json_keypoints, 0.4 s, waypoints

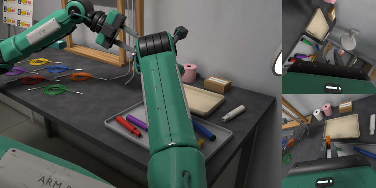R 646 -296 121, 67 34 -66, 23 -94 -25, 12. L 690 -166 190, 36 -81 -46, 35 -34 87, 34. Camera 52 -691 435, 70 56 -45, 62 -78 -1
{"right": {"points": [564.9, -336.7, 199.7, 641.9, -280.9, 124.7, 649.2, -310.8, 116.8]}, "left": {"points": [646.9, -68.9, 245.3, 699.5, -175.2, 213.1, 680.6, -156.8, 166.3]}}

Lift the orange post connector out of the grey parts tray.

{"right": {"points": [592.2, -330.8, 229.6, 650.3, -252.7, 158.8, 659.5, -268.9, 151.3]}, "left": {"points": [648.0, -67.3, 244.7, 699.2, -174.6, 213.3, 680.8, -156.2, 166.3]}}
